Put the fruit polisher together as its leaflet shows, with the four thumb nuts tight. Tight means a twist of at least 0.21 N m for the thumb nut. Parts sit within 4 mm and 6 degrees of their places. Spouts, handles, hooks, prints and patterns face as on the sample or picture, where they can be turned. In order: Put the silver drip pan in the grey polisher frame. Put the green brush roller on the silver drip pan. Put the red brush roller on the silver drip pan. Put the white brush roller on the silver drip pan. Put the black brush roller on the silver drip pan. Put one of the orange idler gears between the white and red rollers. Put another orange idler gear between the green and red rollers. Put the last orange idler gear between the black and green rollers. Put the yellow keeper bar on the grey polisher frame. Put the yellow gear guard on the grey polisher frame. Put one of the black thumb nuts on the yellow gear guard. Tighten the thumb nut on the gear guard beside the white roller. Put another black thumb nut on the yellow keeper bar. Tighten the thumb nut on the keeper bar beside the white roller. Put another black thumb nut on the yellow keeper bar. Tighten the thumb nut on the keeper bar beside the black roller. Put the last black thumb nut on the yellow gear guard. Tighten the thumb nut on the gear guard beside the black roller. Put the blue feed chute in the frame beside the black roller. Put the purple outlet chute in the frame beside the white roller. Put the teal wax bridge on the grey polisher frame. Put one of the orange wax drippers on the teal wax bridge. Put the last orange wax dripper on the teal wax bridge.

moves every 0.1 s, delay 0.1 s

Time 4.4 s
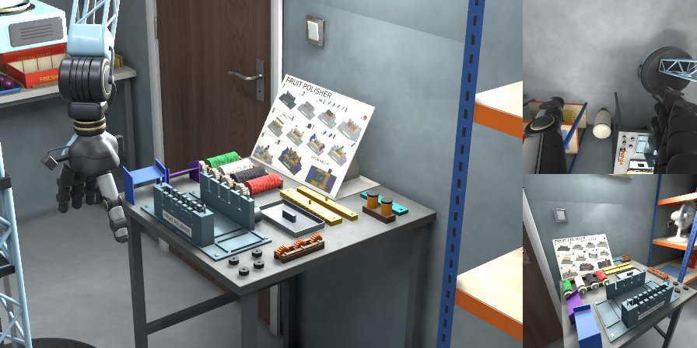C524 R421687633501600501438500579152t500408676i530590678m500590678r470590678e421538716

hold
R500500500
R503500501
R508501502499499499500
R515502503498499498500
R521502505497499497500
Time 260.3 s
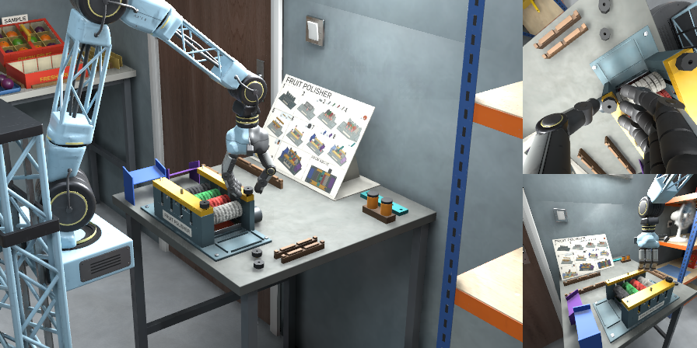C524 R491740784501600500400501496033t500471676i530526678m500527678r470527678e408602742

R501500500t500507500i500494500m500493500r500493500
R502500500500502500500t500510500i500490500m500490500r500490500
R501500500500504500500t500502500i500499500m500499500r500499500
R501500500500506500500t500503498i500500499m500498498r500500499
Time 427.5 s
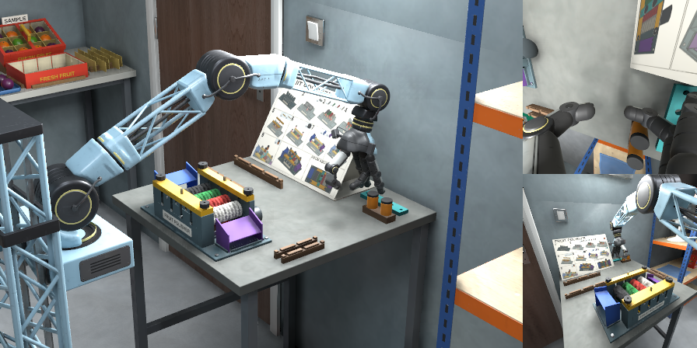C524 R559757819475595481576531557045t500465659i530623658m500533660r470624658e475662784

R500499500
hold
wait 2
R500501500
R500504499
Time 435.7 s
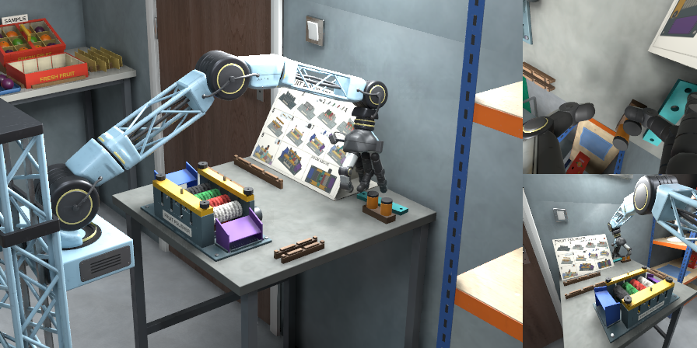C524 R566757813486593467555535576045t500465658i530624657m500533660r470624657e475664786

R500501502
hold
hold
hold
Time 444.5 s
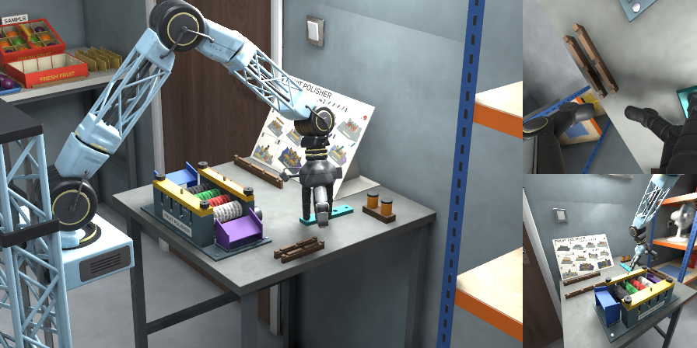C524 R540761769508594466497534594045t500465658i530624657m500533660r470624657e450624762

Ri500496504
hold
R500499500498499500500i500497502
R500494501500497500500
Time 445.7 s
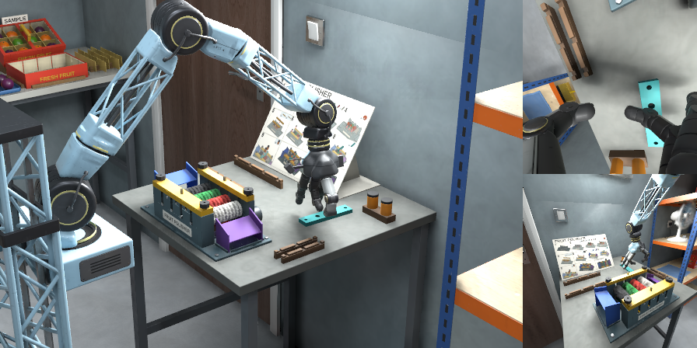C524 R543760788508598483469519593045t500465658i530624657m500533660r470624657e453625758

R507512536509486506500
R505509526507489504500
R504508518504493503500
R503507514503496502500
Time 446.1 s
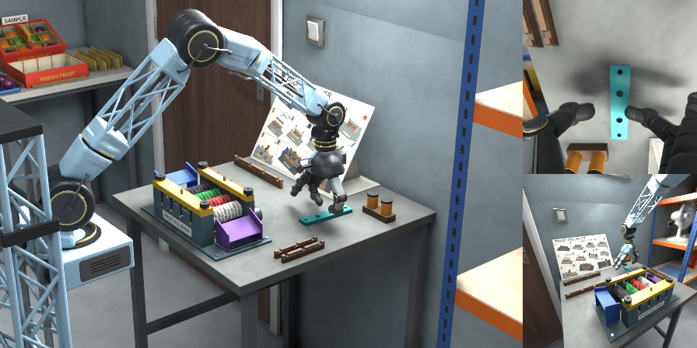C524 R545765803503600495450506586045t500465658i530625657m500533660r470624657e461632757

R502508509502498501500
R501507505
R500504503501499500500
hold
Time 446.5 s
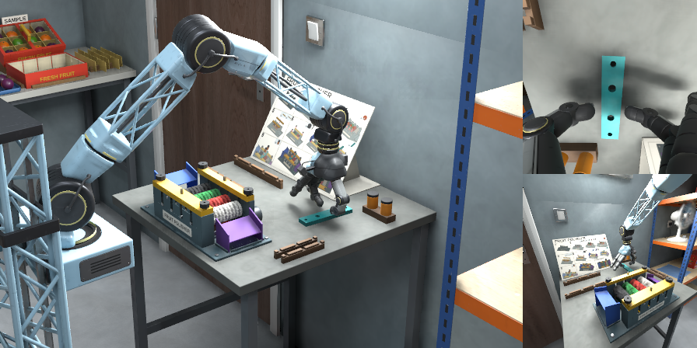C524 R546768808501600498446502584045t500465658i530625657m500533660r470624657e464635758

hold
hold
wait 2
R500501500
R499503499
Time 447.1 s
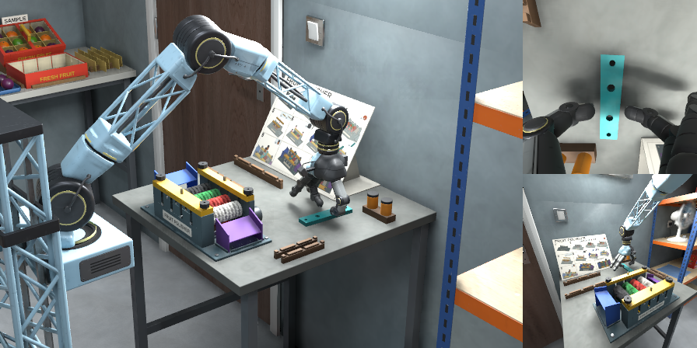C524 R546768808501600498446502584045t500465658i530625657m500533660r470624657e465635758

R499505499501499501500
R499506499
R500506500
R499506500501500500500
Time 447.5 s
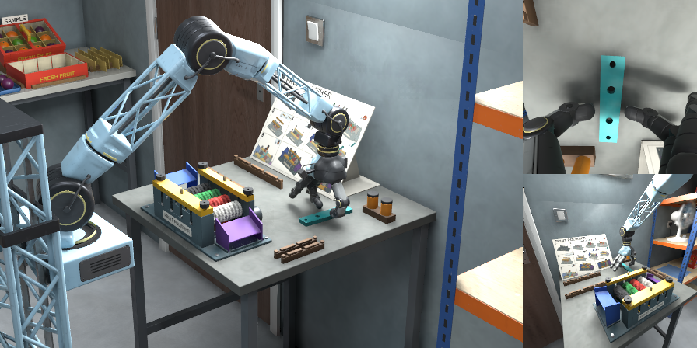C524 R546770808500600499445501584045t500465658i530625657m500533660r470624657e466636757

R499506500
R500506499
R500506501
R500506501
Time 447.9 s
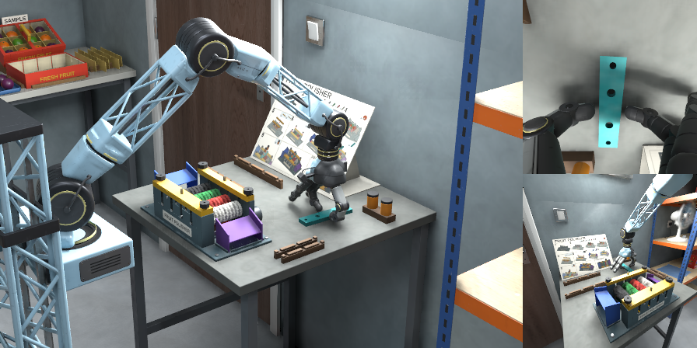C524 R546773808500600500445500584045t500465658i530625657m500533660r470624657e467637757

R500506500
R500500500
hold
hold
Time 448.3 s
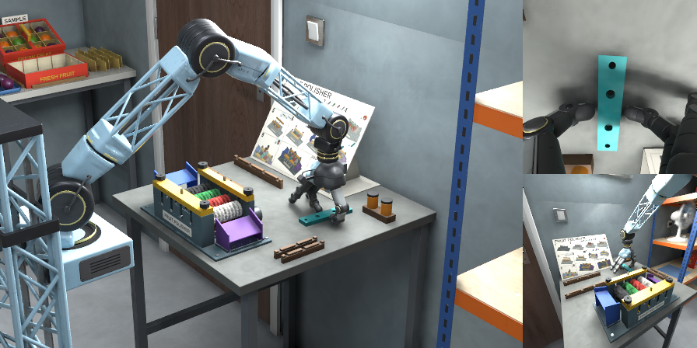C524 R546774808500600500445500584045t500465658i530625657m500533660r470624657e467638757

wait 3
Rt500498500
Rt500502500m500496500
Rt500503500m500495500
Rm500495500
R500500499t500504500m500495500
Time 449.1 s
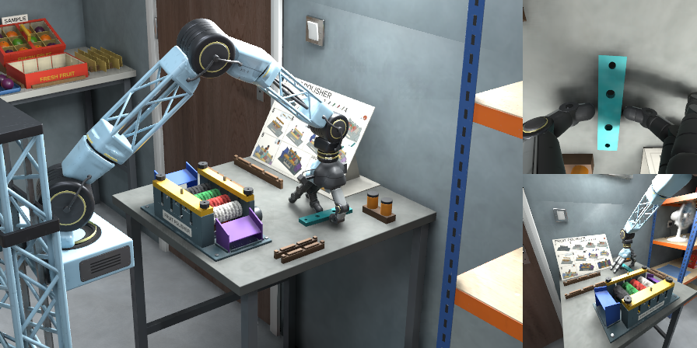C524 R546774808500600500445500584042t500465658i530625657m500531660r470624657e467638757

Rt500506500m500495500
Rm500495500
Rt500504500m500501500
Rt500500499i500499501m500497499
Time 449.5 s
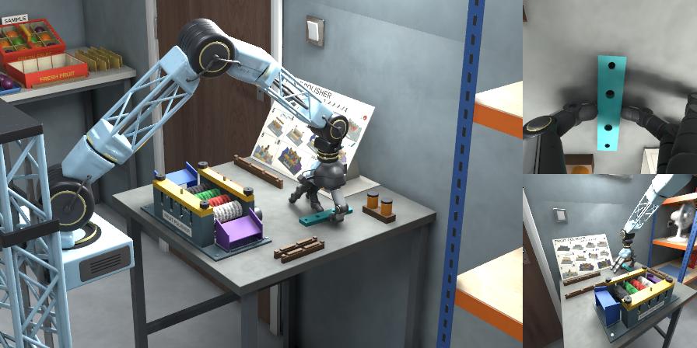C524 R546774808500600500445500584033t500470659i530625657m500526660r470624657e467637757

Rt500502498i500495504m500493497r500495505
Rt500504497i500493506m500489495r500493506
Ri500493506m500490496r500493506
Rt500506498i500492506m500490497r500492506
R501499500i500492506r500492506
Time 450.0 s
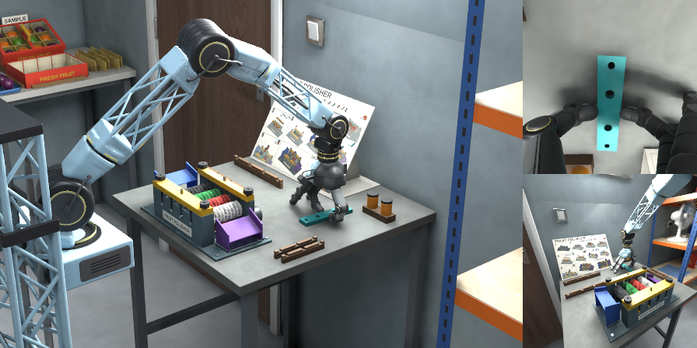C524 R546774808500600500445500584031t500470658i530620661m500525659r470620661e467637757

R501497500i500492506r500492506
R500495499i500492506m500490496r500492506
R500493499i500492505r500492505
R500491500i500492505r500492505
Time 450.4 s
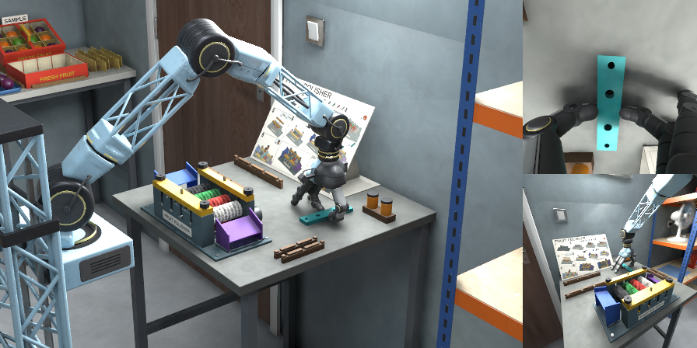C524 R546773808499600501445499584031t500470658i530613666m500524660r470614666e467637756

R500490500i500492505r500492505
R499490500i500492505r500492505
R500491500i500493504r500492504
R500494500
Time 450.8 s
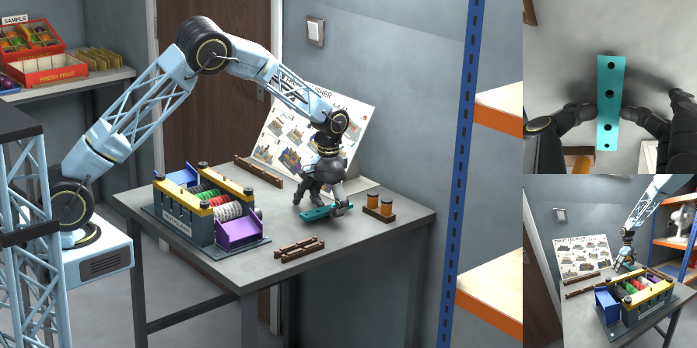C524 R546769808500600500445500584031t500470658i530603673m500524660r470604672e465636756

hold
Ri500498500r500496502
hold
Ri500498501
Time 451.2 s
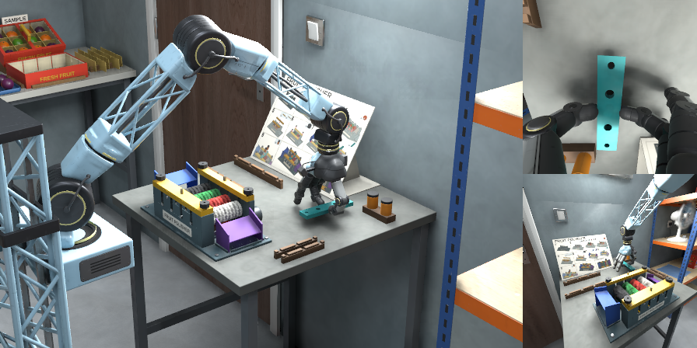C524 R546768808500600500445500584031t500470658i530599675m500524660r470598675e465635756

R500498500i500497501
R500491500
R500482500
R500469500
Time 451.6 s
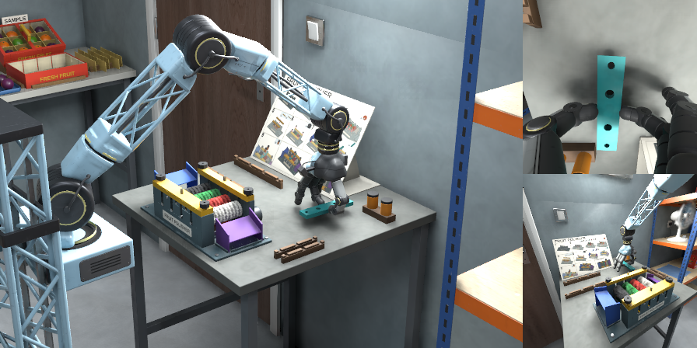C524 R546767808500600500445500584031t500470658i530595676m500524660r470595676e464635756

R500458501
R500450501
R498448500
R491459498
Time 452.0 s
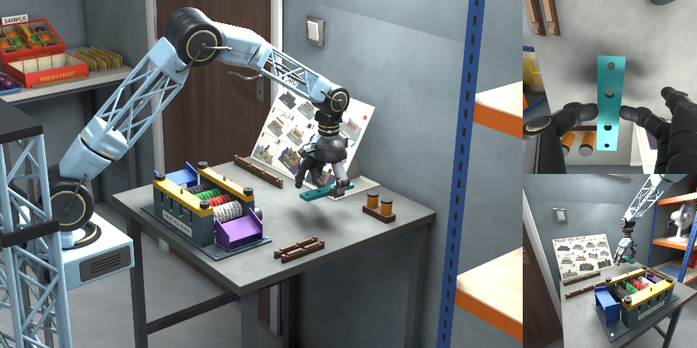C524 R546751808500600500445500583031t500470658i530594676m500524660r470595676e459629754

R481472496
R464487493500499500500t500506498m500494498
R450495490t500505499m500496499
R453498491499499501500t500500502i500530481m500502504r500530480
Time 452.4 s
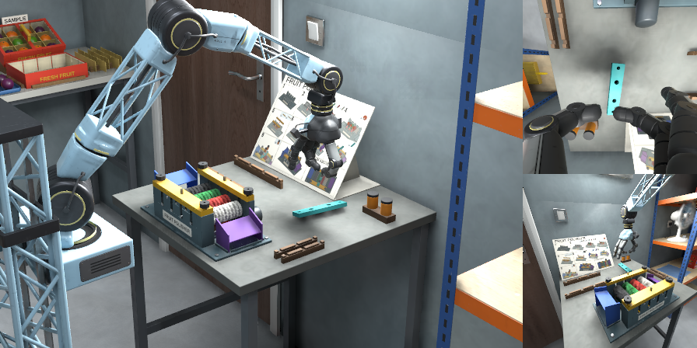C524 R538739806500600500445500583015t500476656i530594676m500515656r470595676e449621751

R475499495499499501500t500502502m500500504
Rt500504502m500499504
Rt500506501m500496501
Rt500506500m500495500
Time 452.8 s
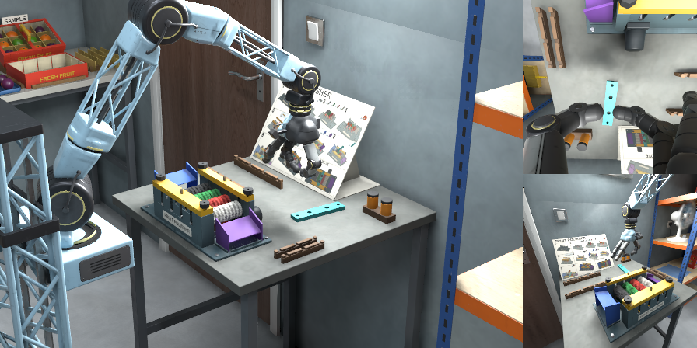C524 R526739804500600499443501582012t500479658i530622659m500514660r470622659e440615748

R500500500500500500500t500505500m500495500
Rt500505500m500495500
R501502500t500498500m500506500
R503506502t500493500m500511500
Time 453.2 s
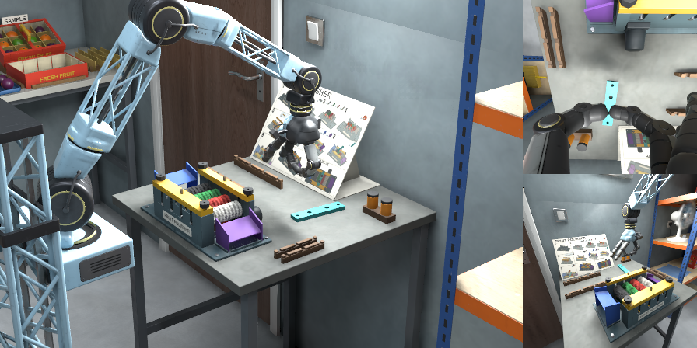C524 R526739804500600499443501582000t500485658i530624657m500508660r470625657e441616748

R507514505500501500500t500490500m500514500
R512524509501502500500t500488501m500513500
R517534512501502500500t500488500m500512500
R521541514501502500500t500487501m500512500
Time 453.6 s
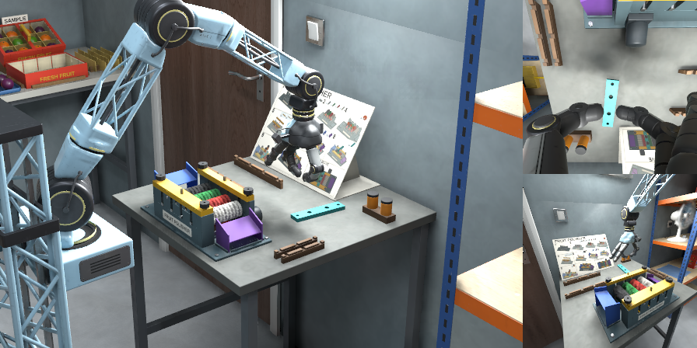C524 R529744806500600500445500583021t500477658i530624657m500521660r470625657e445618750

R521543515501502500500
R519538513501502500500
R515530510501502500500
R510520507t500499499
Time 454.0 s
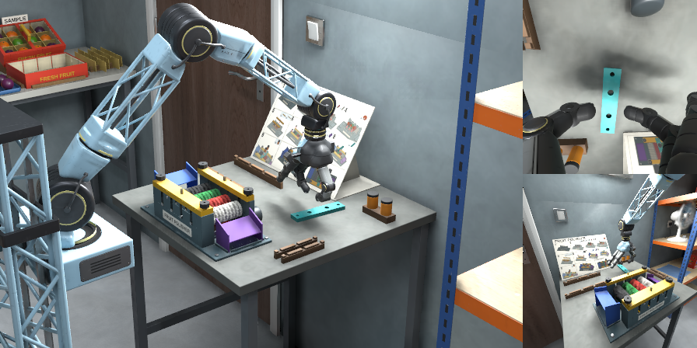C524 R537760812499600501447499585044t500465659i530624657m500533660r470625657e458629756

R507513505
R504508503
R502505502500501500500
hold
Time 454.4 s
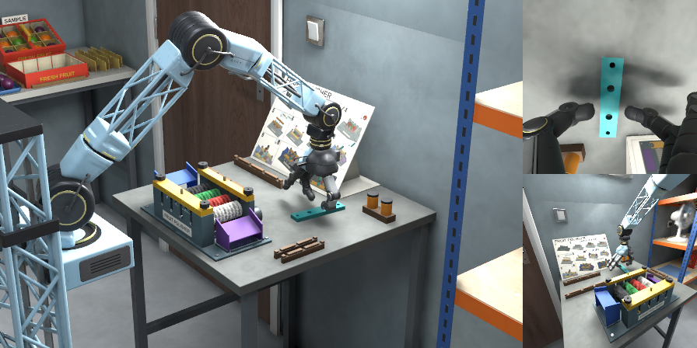C524 R540767814499600501448498585046t500464658i530624657m500533660r470625657e463633758

hold
hold
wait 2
R500501500
R500503500
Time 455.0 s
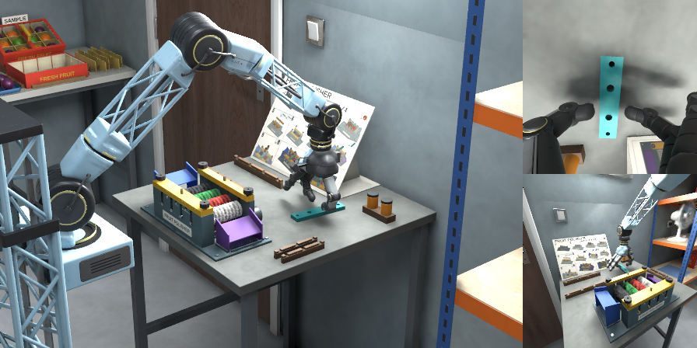C524 R540767814499600501449498586046t500464658i530624657m500533660r470625657e463634758

R500505500
R501506500
R501506500
R500506500
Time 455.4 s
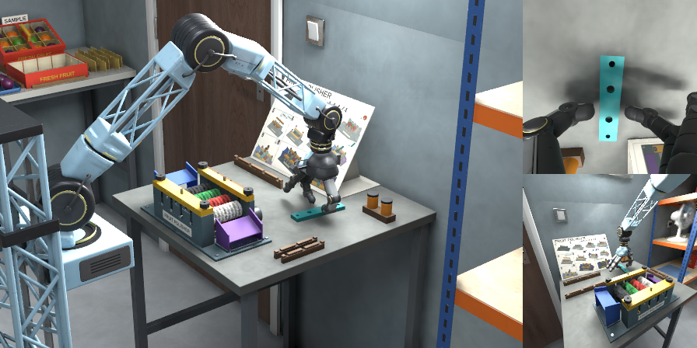C524 R541769814499600501449498586046t500464658i530624657m500533660r470625657e464635759

R499506500
R499506500
R500507500
R500506499501500499500
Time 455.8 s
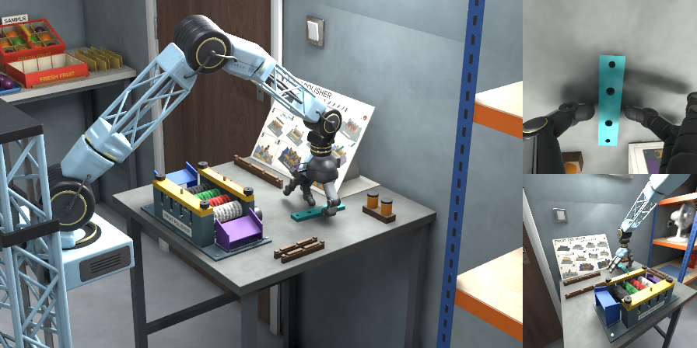C524 R541772814499600501449498586046t500464658i530624657m500533660r470625657e464636759

R500506499
R500505500
R500505500
R500500500
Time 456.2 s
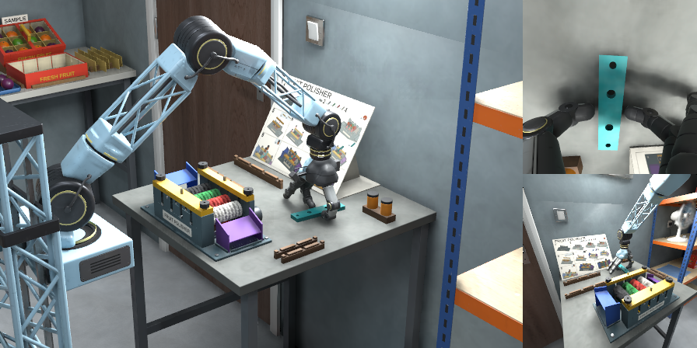C524 R541774814500600502449498586045t500464657i530624657m500533660r470625657e465636759

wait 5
Rt500499501m500499500
R500501500t500503500m500496500
Rm500495500
Rm500495500
Rt500505500m500495500
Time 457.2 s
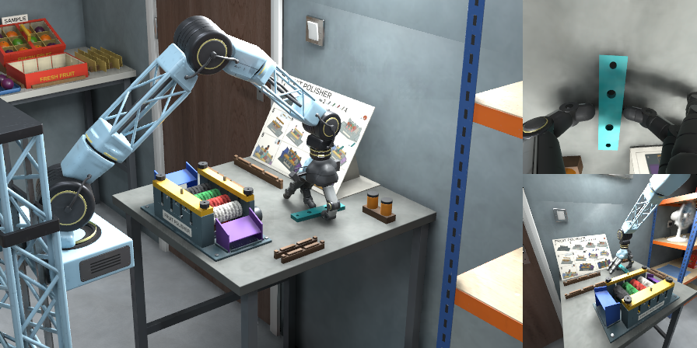C524 R541774814500600502449498586041t500466658i530624657m500530660r470625657e465636759

Rt500505500m500495500
Rt500505500m500501500
Rt500499500m500499500
Rt500501500i500499501m500496499r500498502
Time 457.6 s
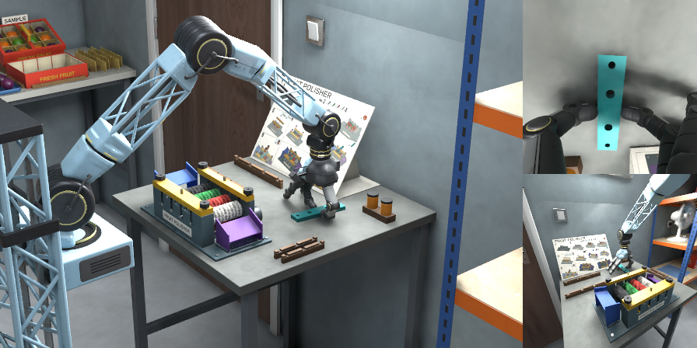C524 R541774814500600502449498586034t500470658i530624657m500527660r470625657e465636759

Rt500502499i500493506m500491497r500493506
Rt500505498m500490496
Ri500492506r500492506
Rt500506498i500492506m500490496r500492506
Ri500492506r500492506
